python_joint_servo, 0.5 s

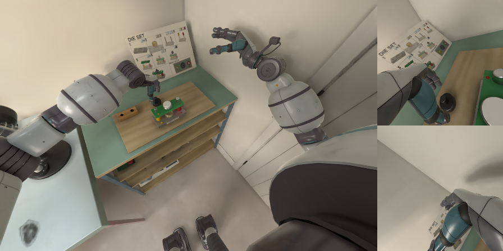R joints 16 42 16 120 -112 28 -110, 679 -373 366, 56 83 -1, 83 -56 6, 119, tips 21 -14 152, 30 130 154, 6 130 155. L joints 83 24 -76 90 43 -61 38, 778 -81 84, 0 0 -100, -87 50 0, 76, tips 21 -10 154, 30 -106 155, 6 -106 154. Torso joints 499. Base. Camera 167 -28 654, 50 -22 -84, -40 -92 0
right.servo_j([0.283, 0.730, 0.276, 2.093, -1.960, 0.487, -1.922])
right.gripper.move(0.119)
right.move_thumb(0.021, -0.014, 0.152)
right.move_index(0.030, 0.130, 0.154)
right.move_middle(0.006, 0.130, 0.155)
left.servo_j([1.448, 0.416, -1.331, 1.572, 0.751, -1.071, 0.668])
left.gripper.move(0.076)
left.move_thumb(0.021, -0.010, 0.154)
left.move_index(0.030, -0.106, 0.155)
left.move_middle(0.006, -0.106, 0.154)
torso.move(0.499)
base.move(0.000, 0.000, 0.000)

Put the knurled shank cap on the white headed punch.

left.servo_j([1.404, 0.405, -1.339, 1.533, 0.712, -1.025, 0.662])
left.gripper.move(0.061)
left.move_thumb(0.021, -0.017, 0.154)
left.move_index(0.030, -0.098, 0.155)
left.move_middle(0.006, -0.097, 0.154)
